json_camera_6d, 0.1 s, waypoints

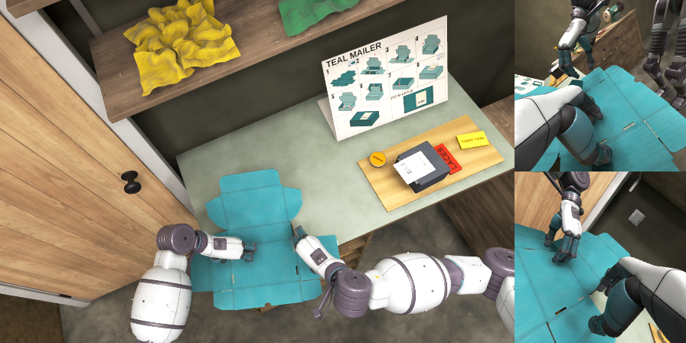R 152 237 1121, 6 13 99, -59 -79 14, 55, tips 21 20 153, 30 96 155, 6 96 154. L -71 275 1197, 15 41 90, -98 16 9, 58, tips 21 -19 153, 30 -97 155, 6 -98 154. Base. Camera 1200, -15 -42 -90
{"right": {"position": [0.152, 0.237, 1.121], "rotation": [-0.802, 0.596, -0.028, -0.593, -0.792, 0.144], "gripper": 0.055, "thumb": [0.021, 0.020, 0.153], "index": [0.030, 0.096, 0.155], "middle": [0.006, 0.096, 0.154]}, "left": {"position": [-0.071, 0.275, 1.197], "rotation": [0.103, 0.897, -0.429, -0.984, 0.156, 0.090], "gripper": 0.058, "thumb": [0.021, -0.019, 0.153], "index": [0.030, -0.097, 0.155], "middle": [0.006, -0.098, 0.154]}, "base": [0.000, 0.000, 0.000]}

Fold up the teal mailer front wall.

{"right": {"position": [0.145, 0.267, 1.110], "rotation": [-0.748, 0.663, 0.005, -0.656, -0.741, 0.143], "gripper": 0.055, "thumb": [0.021, 0.021, 0.153], "index": [0.030, 0.096, 0.155], "middle": [0.006, 0.096, 0.154]}, "left": {"position": [-0.068, 0.282, 1.211], "rotation": [0.100, 0.897, -0.430, -0.982, 0.160, 0.105], "gripper": 0.055, "thumb": [0.021, -0.022, 0.153], "index": [0.030, -0.099, 0.155], "middle": [0.006, -0.097, 0.155]}, "base": [0.000, 0.000, 0.000]}
